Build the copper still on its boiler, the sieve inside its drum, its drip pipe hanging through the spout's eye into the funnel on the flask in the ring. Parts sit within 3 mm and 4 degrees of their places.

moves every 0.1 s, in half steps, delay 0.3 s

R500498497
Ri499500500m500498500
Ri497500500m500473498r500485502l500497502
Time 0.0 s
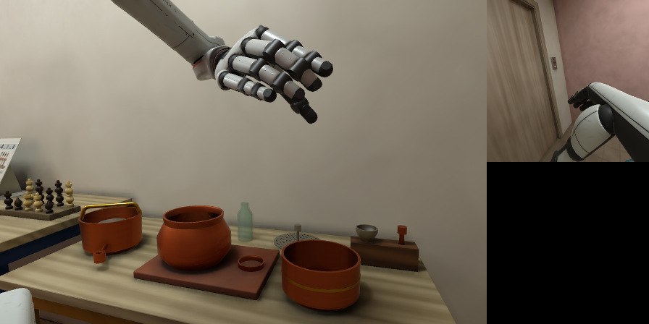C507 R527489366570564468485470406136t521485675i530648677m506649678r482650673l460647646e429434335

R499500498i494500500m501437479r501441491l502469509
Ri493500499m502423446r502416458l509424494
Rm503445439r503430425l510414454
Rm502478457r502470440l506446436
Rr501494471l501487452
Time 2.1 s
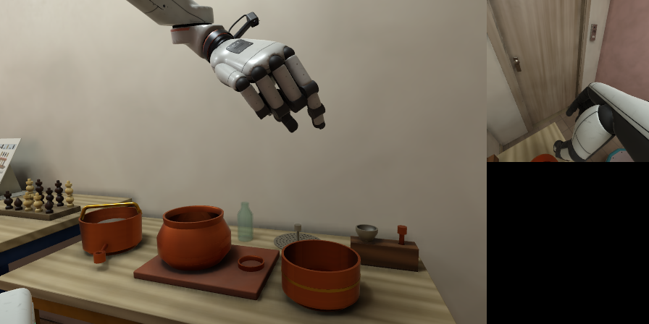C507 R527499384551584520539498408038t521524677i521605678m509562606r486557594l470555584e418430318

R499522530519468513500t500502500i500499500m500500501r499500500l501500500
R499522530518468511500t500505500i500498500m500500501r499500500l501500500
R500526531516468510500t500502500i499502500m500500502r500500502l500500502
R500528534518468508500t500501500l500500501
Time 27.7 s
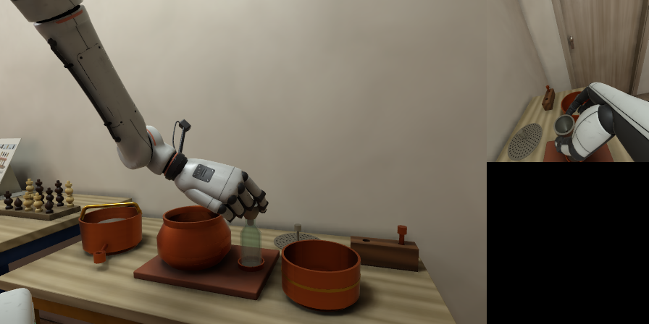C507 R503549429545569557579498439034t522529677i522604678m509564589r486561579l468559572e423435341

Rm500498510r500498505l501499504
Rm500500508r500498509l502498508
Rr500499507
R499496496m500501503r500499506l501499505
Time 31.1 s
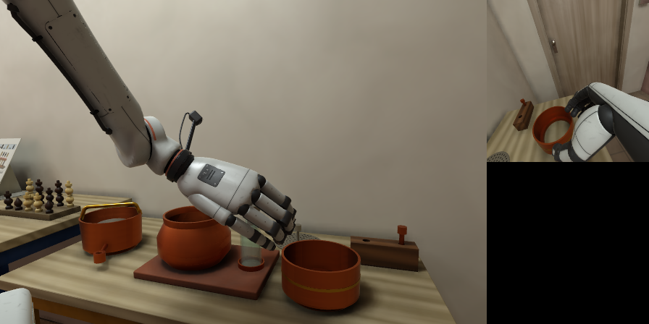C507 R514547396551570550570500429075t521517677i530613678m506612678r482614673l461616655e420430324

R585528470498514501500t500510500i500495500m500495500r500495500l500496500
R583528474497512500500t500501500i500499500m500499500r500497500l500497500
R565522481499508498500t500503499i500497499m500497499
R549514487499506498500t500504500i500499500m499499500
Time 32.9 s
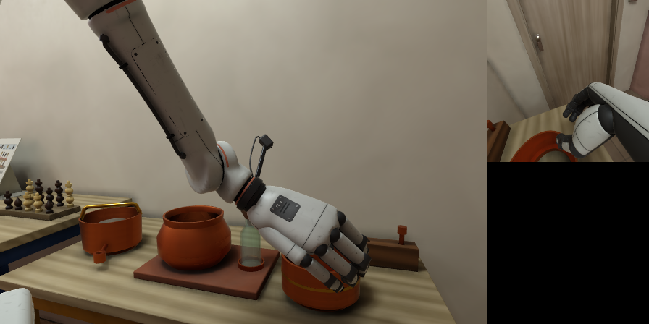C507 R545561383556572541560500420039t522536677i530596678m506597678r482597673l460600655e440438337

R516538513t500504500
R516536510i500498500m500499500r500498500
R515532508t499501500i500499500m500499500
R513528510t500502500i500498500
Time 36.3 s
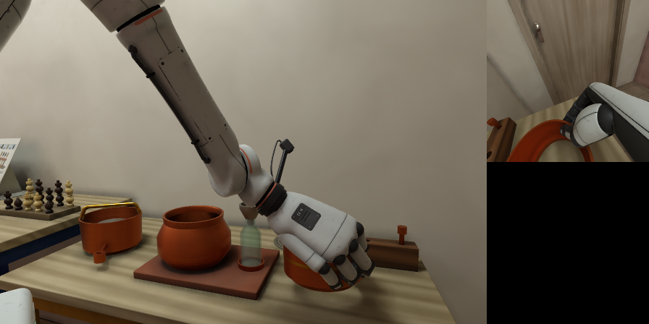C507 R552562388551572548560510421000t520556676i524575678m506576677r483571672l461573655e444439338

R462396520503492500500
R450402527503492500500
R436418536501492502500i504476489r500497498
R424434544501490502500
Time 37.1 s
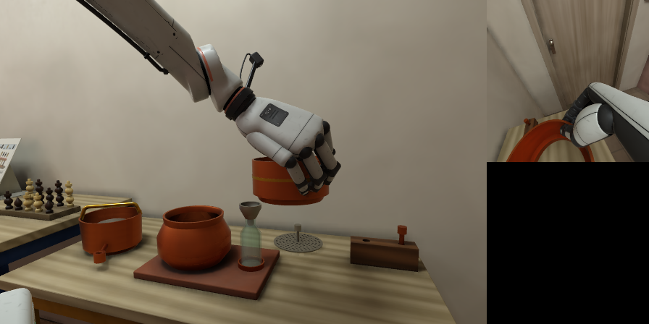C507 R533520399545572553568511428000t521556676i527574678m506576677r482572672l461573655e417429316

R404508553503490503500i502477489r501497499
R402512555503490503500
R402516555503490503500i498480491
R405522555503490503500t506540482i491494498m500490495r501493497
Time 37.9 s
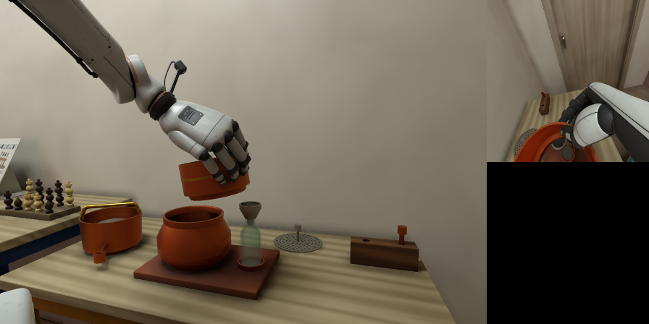C507 R492523423538572558576511436000t519556676i531573678m506577678r482575673l461573655e414429317

R491528502
R497508500
hold
Rt510539483i499481492
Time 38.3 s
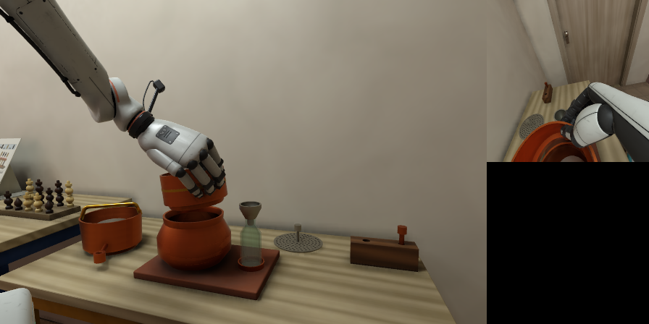C507 R481532428537572559578511438000t519556676i529573678m506577678r482574673l461573655e415430323

R500498497503500503500
R502504499504500507500
R503512497505500512500
R503516497505500515500
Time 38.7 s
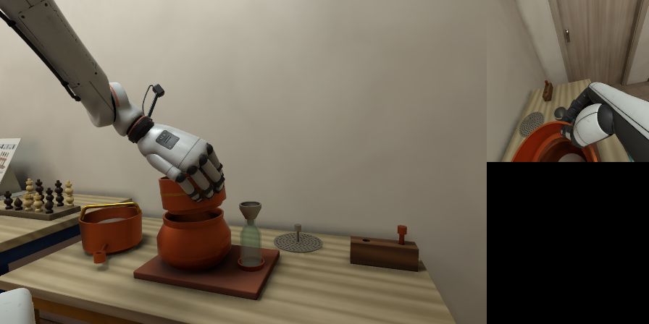C507 R481533429536572560578511439000t519556676i529573678m506577678r482574673l461573655e415430323

R502516499506500513500
R502514499506500510500
R500516497504500507500
R499516496502500506500t511539482
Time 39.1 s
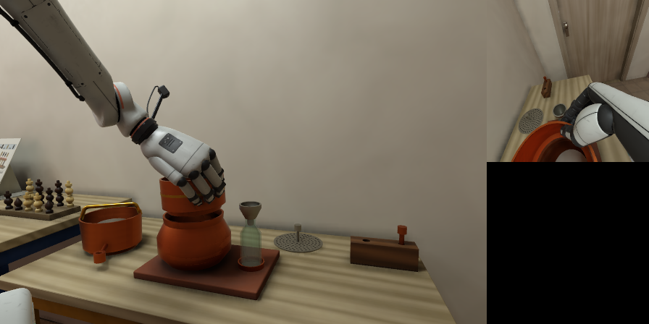C507 R482536429531573561577519439000t519556676i529573678m506577678r482574673l461573655e416430323

R500516497
R502516496
R500516497
hold
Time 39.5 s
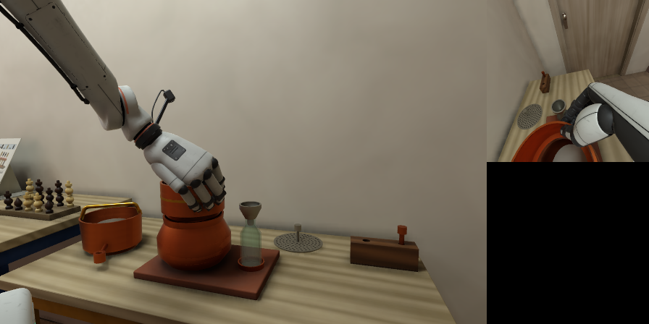C507 R481540429528573563576523439000t519556676i529573678m506577678r482574673l461573655e416430324

hold
R500500497
hold
R500496497
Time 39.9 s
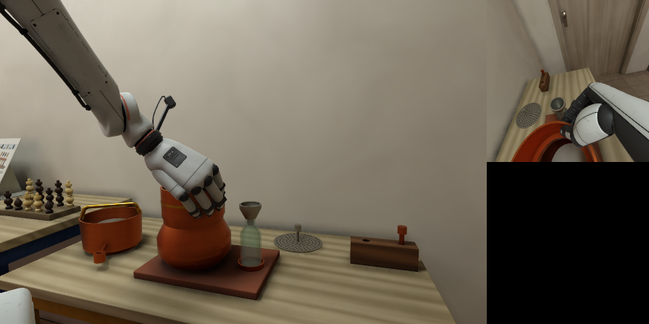C507 R481543429528573563576523440000t519556676i529573678m506577678r482574673l461573655e417430326

hold
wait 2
R502500499500500500500t510534485i500484493m500491496
Rt504515495i500493497m500496498r500497499
Rt500499500i499500500m500501500r500501500
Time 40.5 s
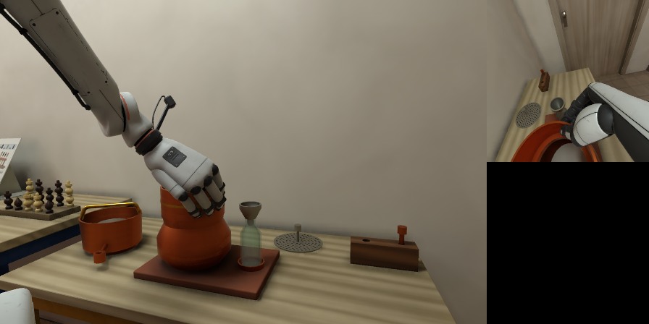C507 R481543429528573563576523439000t519556676i529573678m506577678r482574673l461573655e416430326

Ri499502500l500501500
Rt500499500i499502500m500502500r500502500l500503500
R499498498t500499500i500502500m500502500r500503500l500504500
Rt500497500i500505500m500505500r500506500l500506500
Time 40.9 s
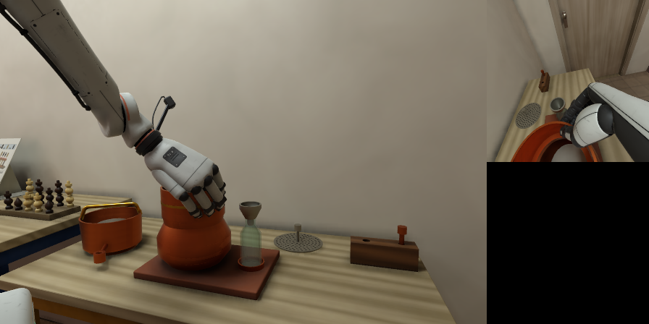C507 R482543429528573562576522439001t519553677i529574678m506578678r482575673l461573655e417431326

Rt501491499i501512500m500510500r501511499l500515500
Rt502489500i501514500m500511500r500514500l500513500
Rt502492500m500507500
Rl500507500
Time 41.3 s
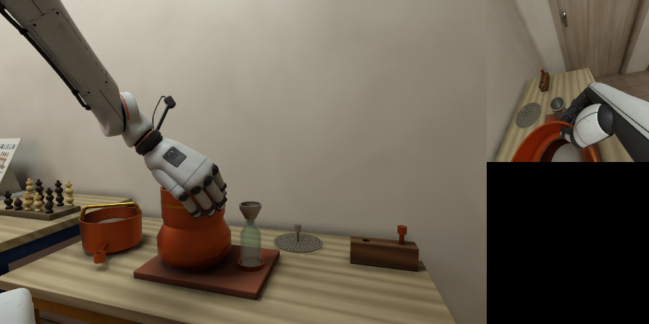C507 R481543429528573563576523439008t519551677i529578678m506582678r482579673l461579655e417430326

Rr500501500
hold
R496490493
R493478485
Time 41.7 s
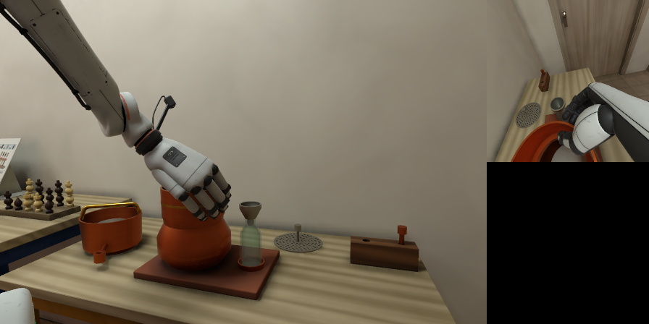C507 R481543429528573563576523439028t521542677i529591678m506591678r482592673l461594655e417430326

R494480487
R498490494
hold
hold
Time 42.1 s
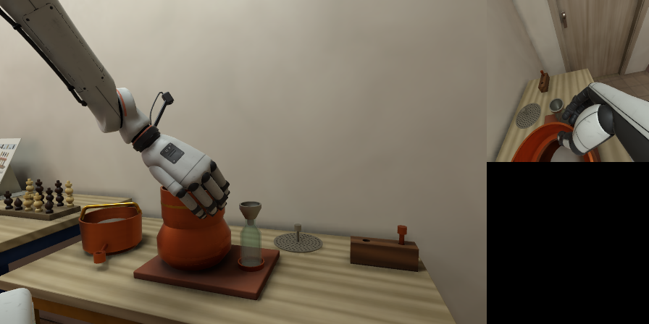C507 R480540427528573563576523439028t521541677i529591678m506591678r482592673l461595655e416430323

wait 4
R502500496
hold
hold
hold
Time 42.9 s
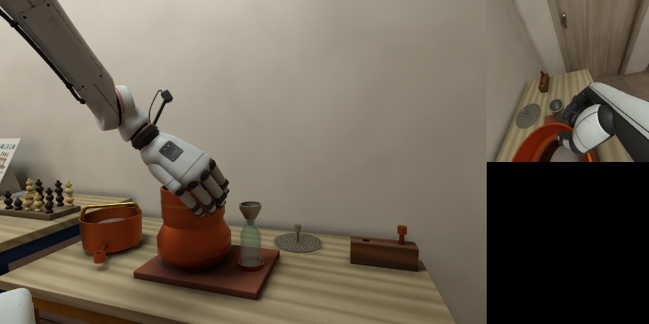C507 R480540427528573563576523440028t521541677i529591678m506591678r482592673l461595655e416430322

Ri500502500
Rt500490502i500514503m500491493r501496498l500499499
Rt500471504i497532504m501475472r502477482l504486494
Rt500454501i494542501m503471448r503467457l509466475
Rt501455496i493538496m505482445r503471436l510462449
R500498500i495525494m502496464r502491449l505478445
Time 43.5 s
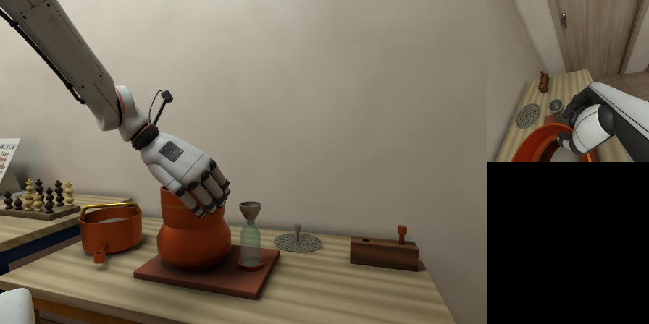C507 R480540427528573563576523439042t521530679i529607681m504578667r483583668l462591654e416430322

Rt500487496m499499484r501500469l501495459
Rm500500493r500501491l500502482
Rt500498500m500501494r500500497l500501493
Rr500500497
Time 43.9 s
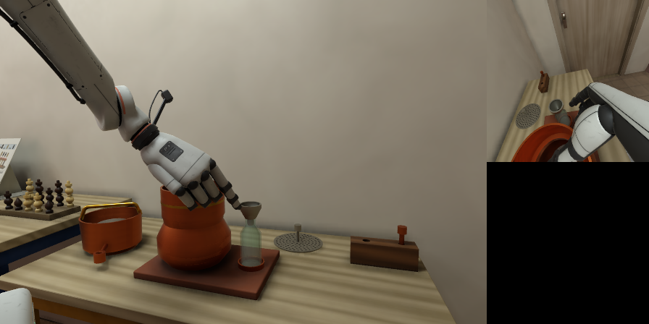C507 R480540427528573563576523439095t522487676i522645677m509561612r486556603l470554597e416430322

Rl500500498
R502496499t500508502i500491502r500501497
R506480500498498501500t500513502i500485502
R512464505497498500500t500515501i500483501
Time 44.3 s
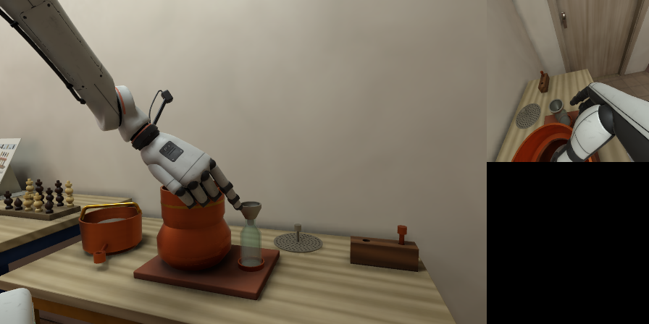C507 R480540427528573563576523439100t522484675i522648676m509562605r486557596l470555586e416430322

R535460523494496500500t500511500i500487500
R559468541492494499500t500509499i500488500
R577482553489492499500t500511500i500487500
R581494557489490499500t500512500i500487500
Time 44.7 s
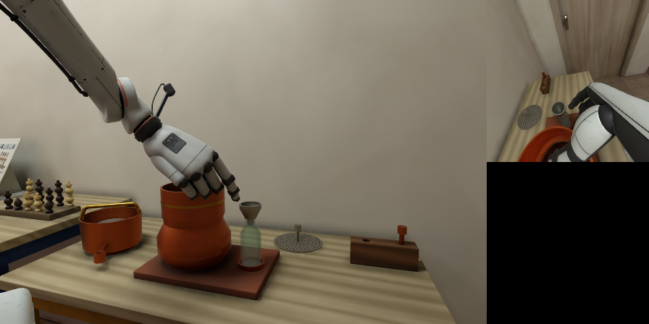C507 R482535429527574562577522440076t522499677i522631678m509562605r486557594l470555585e415430321

R582500559489490499500t500512500i500488500
R583504558487490498500t500510500i500488500
R583508558487490498500t500510500i500488500
R583512558487490498500t500510500i500495500
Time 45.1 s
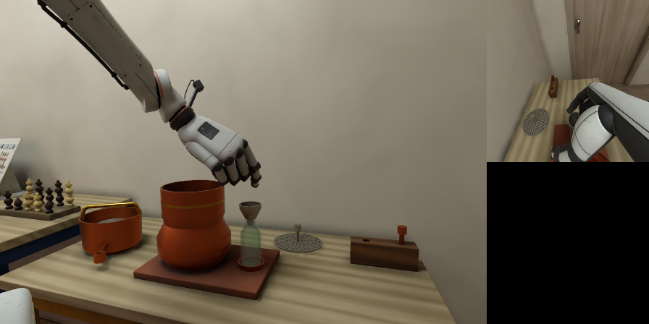C507 R498532441522579557581517444055t522512677i522615678m509562605r486557594l470555585e421432332

R581516557487488498500t500510500i500495500
R579522556487488498500t500510500
R577532553487490498500t500501500i500495500m500500499r500500499l500500499
R574542553487490498500t499500500i500499500m500500501r500499500l501500500
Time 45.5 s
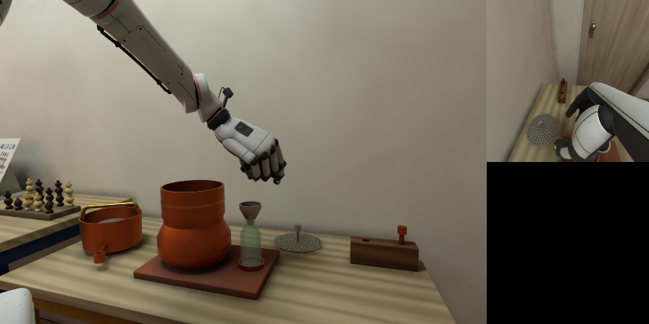C507 R518535455518586548586510450035t522526677i522603678m509562605r486557594l470555585e433441351

R564554548489490496500t499500500m500500501
R556568541489490496500t500506499i500497499m500500499r500500498l500500499
R540580529492492497500t500502500i499499500m499500500r500501500l499500500
R526584518495492497500t500502500i499499500l500500501
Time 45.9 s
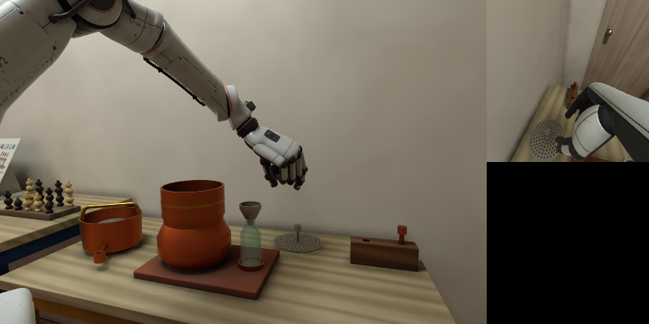C507 R532543465514590540590505456031t521529677i522600678m509562605r486557594l470555584e442451362

R511572509495494497500t500504500i500496500m500500498r500501498l501500498
R503554503497496497500t500501500i500501500m500500501r500500501l501500500
R497528500i500501500
hold
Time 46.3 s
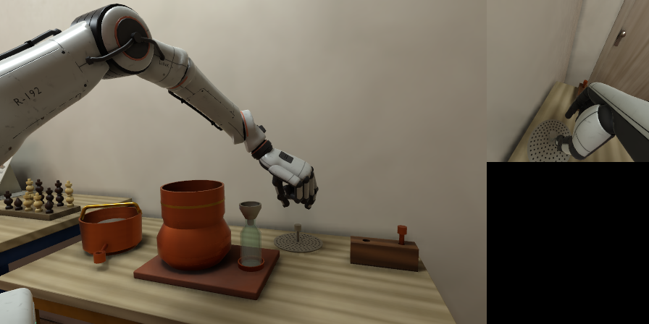C507 R540560471513593534592501462027t521532677i522599678m508561605r486557594l470555585e450465373

hold
R499498498500500500500
hold
R500500497t500502500i499498500
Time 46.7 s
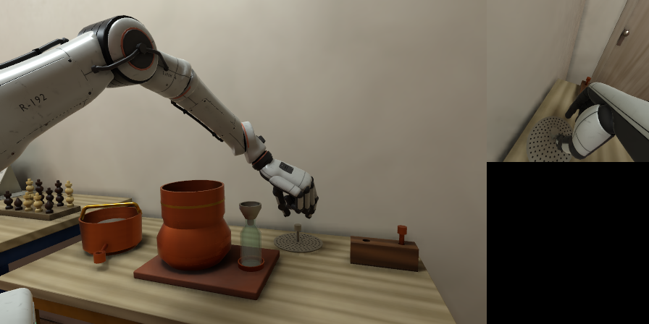C507 R540565471513593533593500463026t521533677i522600678m509561606r486557594l470555585e451469375

R501514504t500505500i499495500
R503534513
R504542517t500501500i500498500m500501500r500500499
R506536513t500504499i501495499m500500497r500500496l500501497
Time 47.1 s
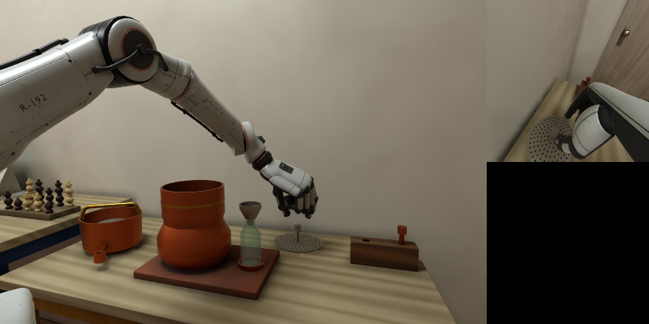C507 R541567472513593533593500463023t521535677i521598678m509561606r486557594l470555585e451470376

R505530512t500499500i500499500m500501500r499500500l500500501
R505530509t500503499i500495499m500500499r500500499l500500499
R502518506t500503499m500500496r500501496l500500497
Ri500496499r500500496l501501496
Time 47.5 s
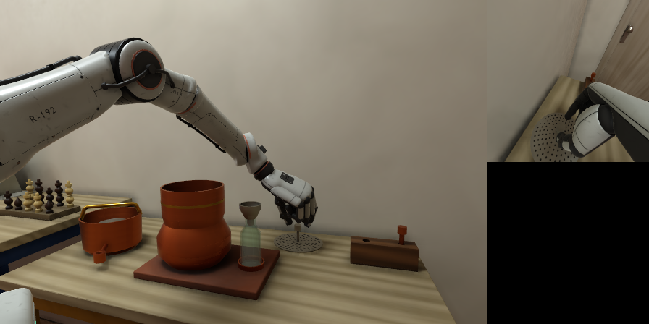C507 R542575475513594533593500463018t521539676i522594678m509562604r486557592l470556583e453476379

Rt500502500m500500495r500500496l501501496
Rt500497501i500503501m500500505r500499505l500499504
Ri499503501l500499505
Rt500502501i500499501
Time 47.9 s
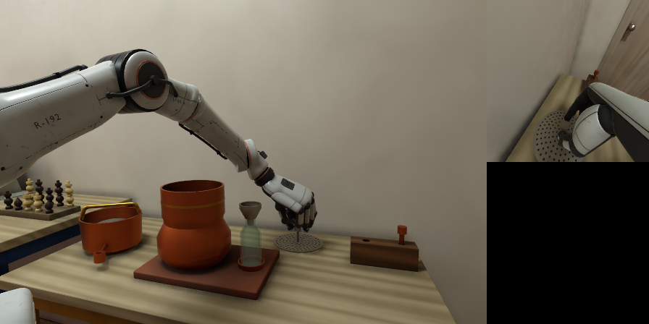C507 R542578477513593533593500463013t522541675i522590677m509562600r486558589l470556580e454480380

Ri500496500
Rt500504500i500495500
Rt500505500i500495500
Ri500495500
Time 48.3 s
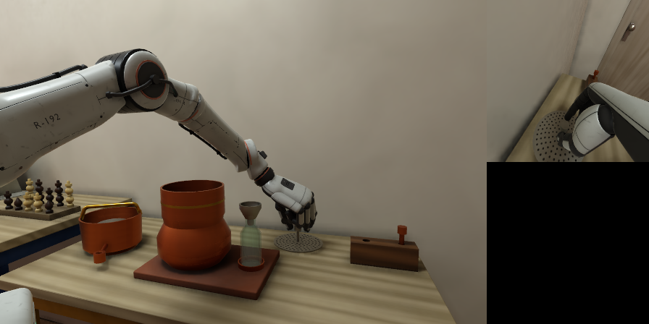C507 R542578476513593533593500463015t522541676i522592678m509561605r486557594l470555585e453480380

Rt499499500i500495500
Rt499500500i500499500
Rt500507498i501494498m500500498r500500498l500500499
Rt501514497i502488496m500499495r500500496l501500496
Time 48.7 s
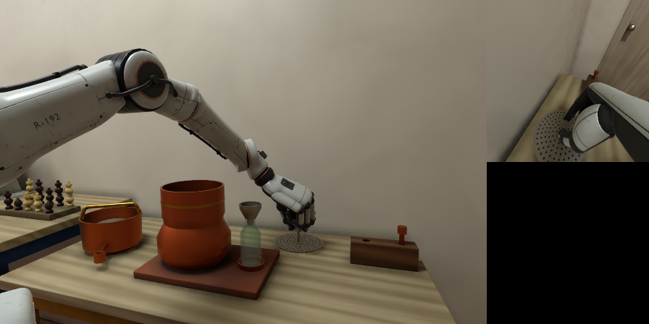C507 R542578476513593533593500463008t522545677i522586678m509562606r486557594l470555585e453479380

R500494497t502518495i503483494r500500496
R500474497m500500495r500500496l501501496
R500448497t502517495i503483494m500500495r500500496l501501496
R499416498500498500500r500500496
R496400495500494500500m500500496r500501496l501501497
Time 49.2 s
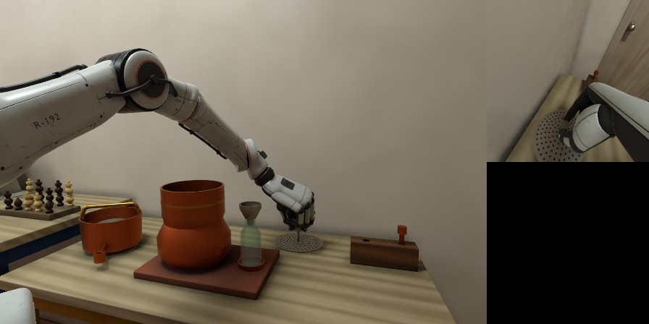C507 R542577476513593533593500463005t521546676i523584678m509561601r486557590l470556581e453479380

R492390494500494500500m500500496r500501496l500501497
R487390490498494501500
R477392488498492501500m500500496r499501496l500501497
R467398483500492500500
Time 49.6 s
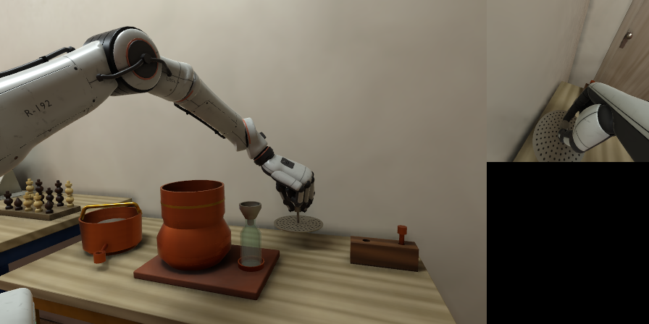C507 R541557476513593534594500466005t521546676i523584678m509562595r487557585l470557576e451469375

R456402477501492502500m500501497r499502498l500501498
R445410473500492503500
R435420467498492501500m500502498r500502499l500501499
R422434461498492501500
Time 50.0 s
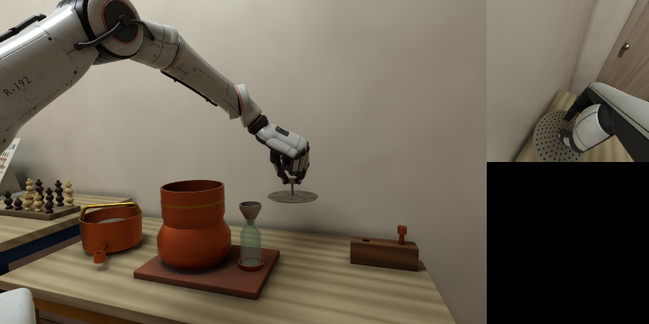C507 R536538474511593534595499470005t521546676i523584678m509562591r486558581l470558574e447460370

R414448458500492500500r500502499
R407460456498492501500
R404474456498492501500
R403484454498492501500
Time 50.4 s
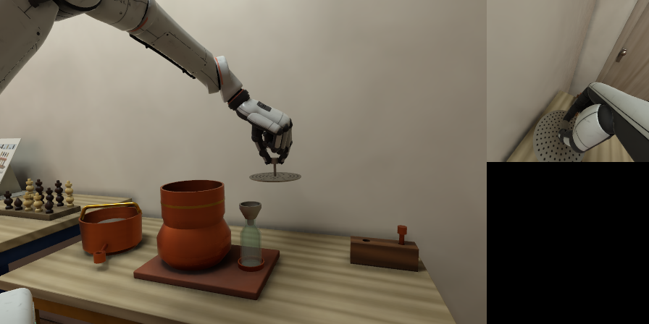C507 R521522467509593535597500476006t521546676i523584678m509564589r486560580l469559573e437447358

R402490453498492501500
R402492453498492504500
R402494453498492504500
R402494453497492503500
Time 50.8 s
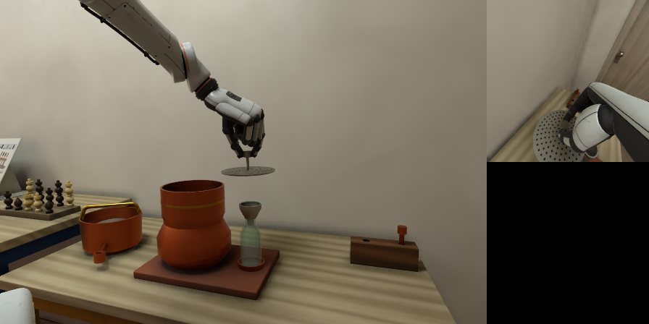C507 R498517456508593536598499482006t521546676i523584678m509564589r486561580l469559572e424435340

R403498454498494501500
R412504459498494501500
R436512468
R462518480498496504500
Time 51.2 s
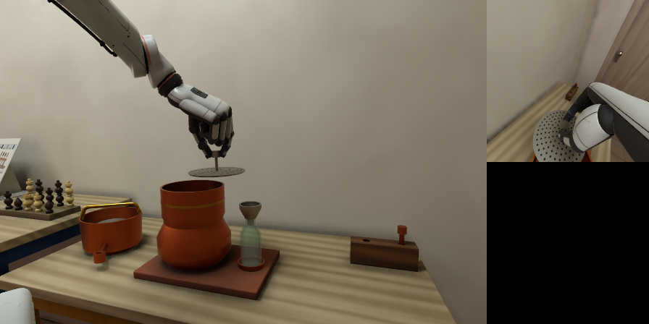C507 R479516447506593536599499487006t521546676i523584678m509564589r486561580l469559572e418431329

R481516490
hold
R500498497498500501500t503517495i502484495
hold
